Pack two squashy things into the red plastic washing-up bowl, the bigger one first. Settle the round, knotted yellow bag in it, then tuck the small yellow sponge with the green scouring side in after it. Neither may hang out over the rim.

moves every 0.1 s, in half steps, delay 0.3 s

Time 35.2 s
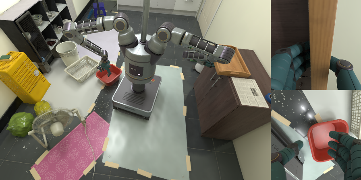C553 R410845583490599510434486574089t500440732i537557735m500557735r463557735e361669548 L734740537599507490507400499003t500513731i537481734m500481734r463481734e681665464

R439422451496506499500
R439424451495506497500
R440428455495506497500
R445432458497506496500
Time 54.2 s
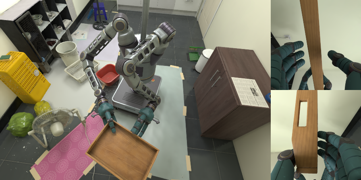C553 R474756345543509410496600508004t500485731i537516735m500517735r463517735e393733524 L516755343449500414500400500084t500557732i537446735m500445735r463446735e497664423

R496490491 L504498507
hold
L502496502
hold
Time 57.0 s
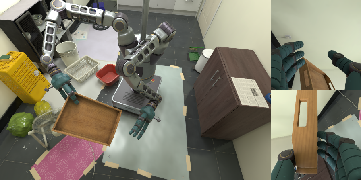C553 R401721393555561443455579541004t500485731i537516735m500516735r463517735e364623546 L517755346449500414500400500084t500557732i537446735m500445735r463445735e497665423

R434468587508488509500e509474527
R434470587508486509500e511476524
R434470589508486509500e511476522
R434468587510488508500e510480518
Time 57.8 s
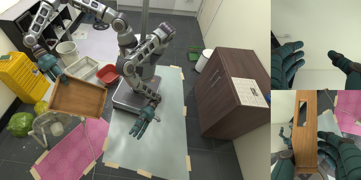C553 R373712431550579464434561543004t500484731i537515735m500516734r463517735e372603559 L517755346449500414500400500084t500557732i537446735m500445735r463445735e497665423

R442480585509482513500
R446488584507478515500
R447496584505474515500
R455500578503472516500e501502516
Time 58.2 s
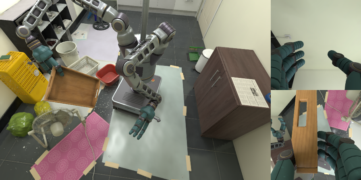C553 R360708449544586475424551540004t500484731i537515735m500516734r463517735e376596563 L517755346449500414500400500084t500557732i537446735m500445735r463445735e497665423

R472498553502482508500e496510511
R490494520
R498490500500498498500
R500490498
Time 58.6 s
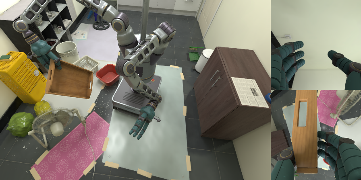C553 R349709467536592486411538525004t500484731i537515735m500516734r463517735e378593567 L517755346449500414500400500084t500557732i537446735m500445735r463445735e497665423

R500492502499500496500
hold
R498492509499498496500
R485496536499488504500
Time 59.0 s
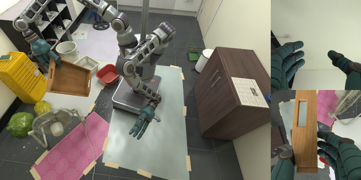C553 R349709467536592486411538524004t500484731i537515735m500516734r463516735e378593567 L517755346449500414500400500084t500557732i537446735m500445735r463445735e497665423

R468502566500476512500
R458504584502470518500
R456504584502468518500e514488528
R457504582502468520500e516488529
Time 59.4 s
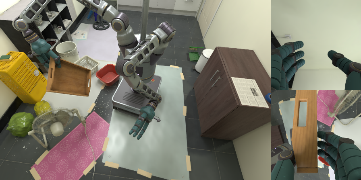C553 R345710474532594489407534516003t500483732i537515735m500515734r463515734e380591569 L517755346449500414500400500084t500557732i537446735m500445735r463445735e497665423

R460506584502468520500e518486531
R460506584502468520500e522482530
R457504582502470520500e525480532
R454502575500474522500e527478533
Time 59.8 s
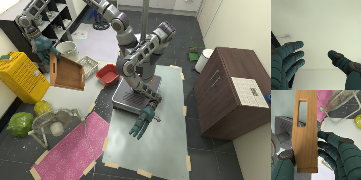C553 R336713489520598496402520496003t500483732i537514735m500515734r463515734e385586576 L517755346449500414500400500084t500557732i537446735m500445735r463445735e497666423

R453500569497480527500e533474534
R451500561494486530500e540470535
R447498553490490533500e543468532
R444496548489492535500i500487494m500489495r500487495e543468530
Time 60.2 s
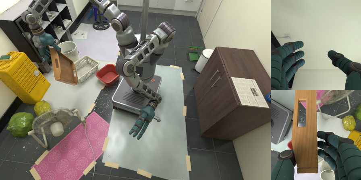C553 R325716508502600498404501474003t500483732i537514735m500514734r463515734e392580584 L517755346449500414500400500084t500557732i537446735m500445735r463445735e497665423

R442496546487492537500e542472526
R444498546487494537500e539470513
R444498546487494535500e533464489
R449498541486494533500
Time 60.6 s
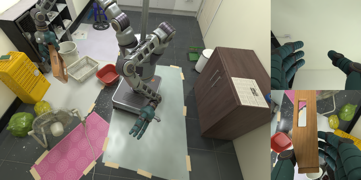C553 R313718517481598491408479468003t500482732i537513734m500514734r463514734e401574591 L517755346449500414500400500084t500557732i537446735m500445735r463445735e497665423

R451496540488496533500
R465500531491498526500
R484502513495498515500e494468411
R495500507500500508500e493466395
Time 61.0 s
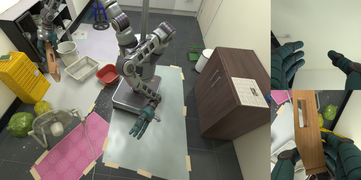C553 R301720525459589480418455466004t500482732i537513734m500514734r463514734e407568590 L517755346449500414500400500084t500557732i537446735m500445735r463445735e497665423

R491484506500502510500e498470400
R489476516500502510500e502474410
R486476521500502510500e500476420
R485478519498500513500e500480429
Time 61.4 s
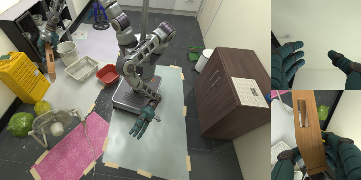C553 R297722527452584475423446466004t500481732i537513734m500514734r463514734e406565579 L517755346449500414500400500084t500557732i537446735m500445735r463445735e497665423

R480478520497500515500e497484433
R474478522496500519500t500520491i500488495r500489495e495490436
R462470522495502525500e494490440
R454466526493502528500e493492444
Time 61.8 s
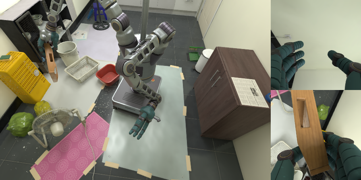C553 R298722528453585476422447466004t500481732i537513734m500514734r463514734e406563574 L517755346449500414500400500084t500557732i537446735m500445735r463445735e497665423

R444462527494502532500e492496449
R437462531495504536500e491500455
R430460537496506540500
R425456546495508546500
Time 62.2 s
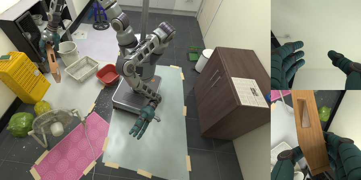C553 R301724528455585473422448466004t500481732i537513735m500514734r463514734e406562570 L517755346449500414500400500084t500557732i537446735m500445735r463445735e497665423

R420452559493512556500
R416444572493520567500
R419436584493528575500
R424430597496536580500e464522471
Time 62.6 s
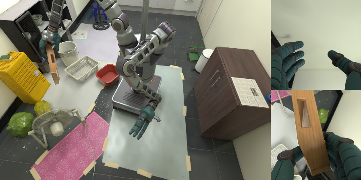C553 R300724526451581468425442467005t500481732i537514735m500514734r463514734e405562567 L517755346449500414500400500084t500557732i537446735m500445735r463445735e497665423

R434428607498544582500e455528409
R450430608499546578500e444540383
R467430592500544573500e434552376
R478430582498542570500e430564385
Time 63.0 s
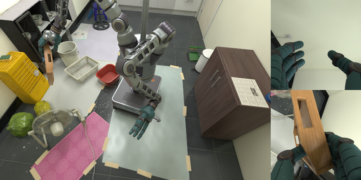C553 R292718528431563465440422480005t500481732i537514735m500515734r463515735e401564562 L517755346449500414500400500084t500557732i537446735m500445735r463445735e497665423

R487434566496538564500e440572565
R494448542496528550500
R498464521496520540500e447570604 Le504500497
R500482502497514527500e456556605 L502498502
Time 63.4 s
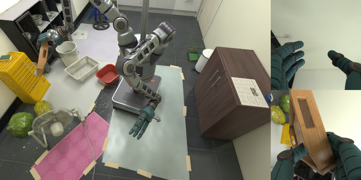C553 R287711540410538479463407493007t500481732i537515736m500516735r463516735e392572548 L517755346449500414500400500084t500557732i537446735m500445735r463445735e497665423

R502482500e464540595
Re471532579
R504488497e474528573
Re474528573 L504498501
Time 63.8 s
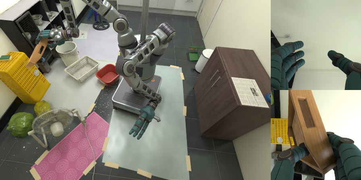C553 R286705544403520484479402502007t500481732i537515736m500516735r463516735e388578552 L517755346449500414500400500084t500557732i537445735m500445735r463445735e497665423

Re474528573
Re474528573
Re474528573
Rt500519493i500485493r500486494
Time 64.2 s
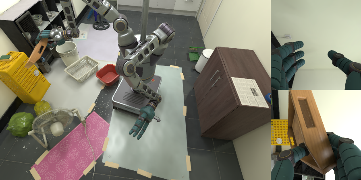C553 R286705544403520484479402502007t500481732i537515736m500516735r463516735e388578552 L517755346449500414500400500084t500557732i537445735m500445735r463445735e497665423

L500496502
R499488496e481520587
R491488498503512505500e489508598
R478480494506508499500e506490601
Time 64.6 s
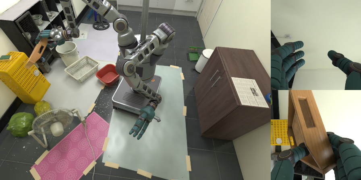C553 R286704544403519483481402499007t500481732i537515736m500516735r463516735e388579549 L518755346449500414500400500084t500557732i537445735m500445735r463445735e497665423

R463468489513498493500e528466600
R448460484520488488500e543450581
R443456491523486483500t500523490i500487494m500489495r500488495e547446562
R444462495522488479500e540452545
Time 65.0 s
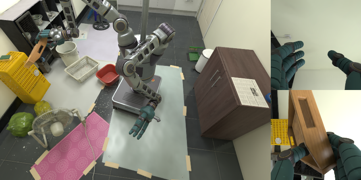C553 R282703543405524481476403500007t500481732i537515735m500516735r463516735e391575555 L517755346449500414500400500084t500557732i537445735m500445735r463445735e497665423

R442460507520494476500e535460534 L502498500
R445460519515498474500e527470521
R448466527511500473500
R455470529509502476500
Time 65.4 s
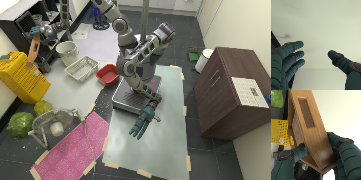C553 R268697542413544476459410484007t500481732i537515735m500516735r463516735e402564562 L517755346449500414500400500084t500557732i537445735m500445735r463445735e498665423

R465474527507504482500
R476476523506504489500
R487482517
hold
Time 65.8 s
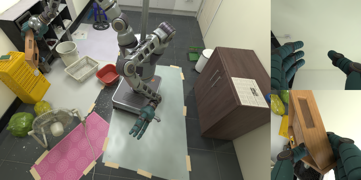C553 R258693547425563482441423477007t500481732i537515735m500516735r463516735e405562566 L517755346449500414500400500084t500557732i537445735m500445735r463445735e498665423

R503488505
R502486502499500506500
hold
hold
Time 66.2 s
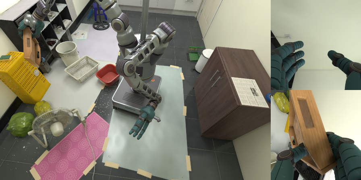C553 R257693549427566484438425477007t500481732i537515735m500516735r463516735e405562568 L517755346449500414500400500084t500557732i537445735m500445735r463445735e498665423

hold
hold
R503488504 L502498502
R502486502
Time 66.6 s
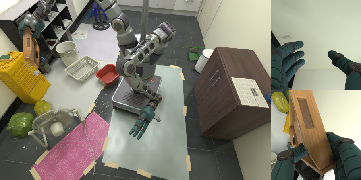C553 R257692549426565484439424477007t500481732i537515735m500516734r463516735e405562567 L517755346449500414500400500084t500557732i537445735m500445735r463445735e498665423

R502484500
hold
hold
R501488504
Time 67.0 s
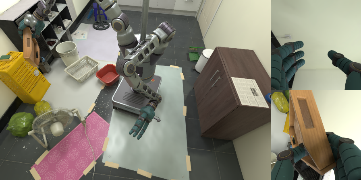C553 R257692549426565484439424477007t500481732i537515735m500516735r463516735e405562567 L517755346449500414500400500084t500557732i537445735m500445735r463445735e498665423

hold
hold
R508492509500502502500
R513496516500506500500
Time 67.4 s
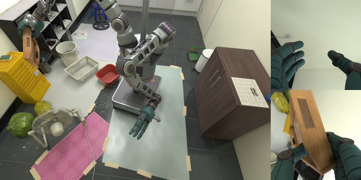C553 R256692549426565484439424477007t500481732i537515735m500516735r463516735e405562567 L517755346449500414500400500084t500557732i537445735m500445735r463445735e498665423

R520502529501514496500
R529508543502520491500
R535512550502524489500
R536512556502526487500
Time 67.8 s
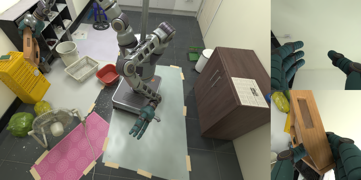C553 R258693551426566486437425479007t500481732i537515735m500516734r463516735e405561565 L517755346449500414500400500084t500557732i537445735m500445735r463445735e498665423

R537514554504526487500
R541518561503530485500e494502471
R544524569505534485500e491506475
R547524582505538483500i500489496e485508478
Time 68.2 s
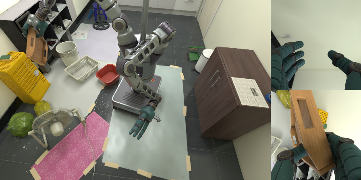C553 R266698562432574501426433492006t500481732i537515735m500516734r463516735e407559559 L517755346449500414500400500084t500557732i537445735m500445735r463445735e497665423

R544520575503536485500e482512479
R530508557503530493500e482512473
R517502545504526501500e484512462
R502490528504516509500e485510458
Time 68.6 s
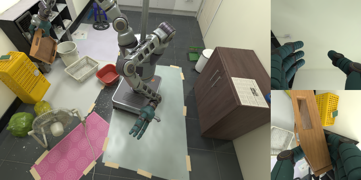C553 R275705577444581517419442511005t500482732i537514735m500515734r463515735e405560556 L517755346449500414500400500084t500557732i537445735m500445735r463445735e498665423

R495482515504510511500e489508455
R491480508505506513500e490508451
R491482506505504513500e488512439
R491482504503504514500e487514427
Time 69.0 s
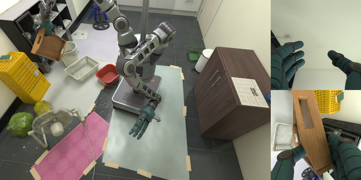C553 R276706584445580525423440520005t500482732i537515735m500515734r463515735e404560550 L517755346449500414500400500084t500557732i537445735m500445735r463445735e498665423

R496482503502504510500
R499484504504506509500e494506489
R495480505504506511500e496502521 L502496502
R488478502502504512500e496502531
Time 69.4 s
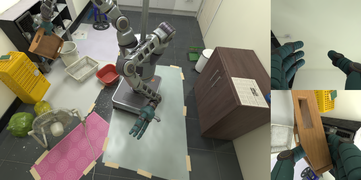C553 R274704585439575528429434522005t500482732i537515735m500515734r463515735e403561540 L517755346449500414500400500084t500557732i537445735m500445735r463445735e497665423

R490478502502502512500e497502527
R492480500502502512500i500487494m500489496e497504525
R495480503502502512500e496504521
R495482503502502512500e493504516
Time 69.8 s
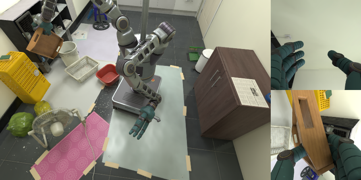C553 R272702586435570531434429523006t500482732i537515736m500516734r463515735e403561544 L517755346449500414500400500084t500557732i537445735m500445735r463445735e498665423

R489480496504502518500e491508514
R480474482506504527500e484514509
R473474456507500535500
R472474430508496539500
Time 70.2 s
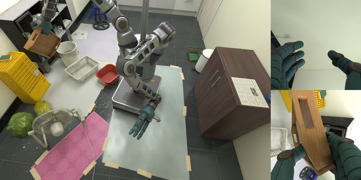C553 R269700586432565533439424523006t500482732i537515735m500516735r463516735e403561548 L517755346449500414500400500084t500557732i537445735m500445735r463445735e498665423

R476480411509492537500
R480484398511488536500r500486494
R481486394513488536500
R479486394514488538500
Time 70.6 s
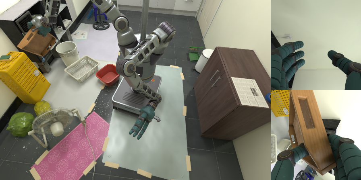C553 R262695572417544535460410518006t500482731i537516736m500517735r463517736e398566545 L517755346449500414500400500084t500557732i537445735m500445735r463445735e497665423

R479486396513488536500
R480486400511488536500e446576446
R482486412511490535500
R486488429510492531500
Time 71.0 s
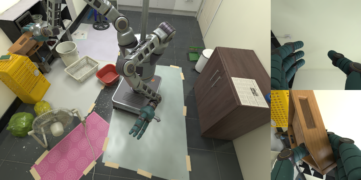C553 R256693549407521529481402508006t500482731i537516736m500517735r463517736e389576535 L517755346449500414500400500084t500557732i537445735m500445735r463445735e497665423

R491488453509494523500
R496488480
hold
R504490507502498508500
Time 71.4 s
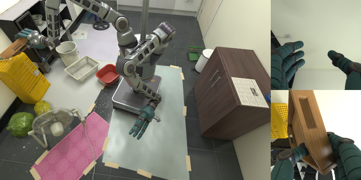C553 R253691533403505525496400502006t500482731i537516736m500517735r463517736e382587526 L517755346449500414500400500084t500557732i537445735m500445735r463445735e497665423

hold
R502492502502498510500
hold
L502496502
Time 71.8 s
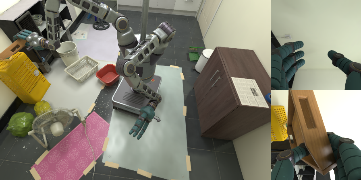C553 R252691532403502524498400501006t500482731i537516736m500517735r463517736e382588526 L517755346449500414500400500084t500557732i537445735m500445735r463445735e498665423

R499490504502502510500t500520491i500486494m500487494
R491492504
R478498504
R466502505502502508500
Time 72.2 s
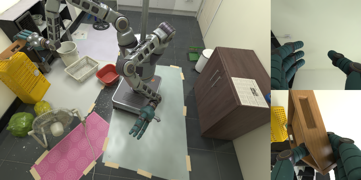C553 R252691532403501523499400501006t500482731i537516736m500517735r463516736e381589526 L517755346449500414500400500084t500557732i537445735m500445735r463445735e497665423

R455504507502504508500
R444506507504504507500
R438508508504504509500
R436510509502504510500
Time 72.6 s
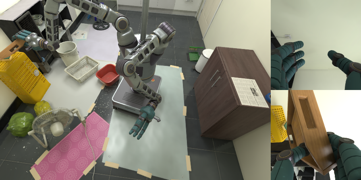C553 R245692533403500526500400500007t500482731i537516736m500517735r463516735e379594524 L517755346449500414500400500084t500557732i537445735m500445735r463445735e497665423

R438508506502504508500
R440506508502504508500
R448504506
R458504506502500508500
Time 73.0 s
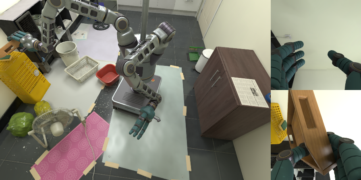C553 R232696535404499529501400499007t500482731i537516736m500517735r463516735e373604522 L517755346449500414500400500084t500557732i537445735m500445735r463445735e497665423

R474498503
R490492502501500506500
hold
hold
